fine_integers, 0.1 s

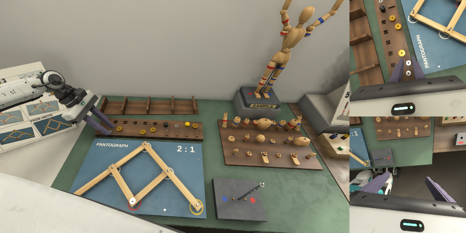R 280 -342 300, 0 0 -100, 0 -100 0, 128. L 418 398 48, 5 -44 -90, -99 -11 0, 28. Base. Head 16 50. Camera 144 21 565, 62 18 -76, 28 -96 0
28002,-34218,29985,-31415,3,1,12800,41803,39817,4787,20797,-18696,4804,2849,0,0,0,2809,8684

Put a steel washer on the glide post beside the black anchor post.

28007,-34203,29961,-31416,1,0,12800,41755,39826,4578,20807,-18700,4809,2849,-7,-2,1,2805,8681
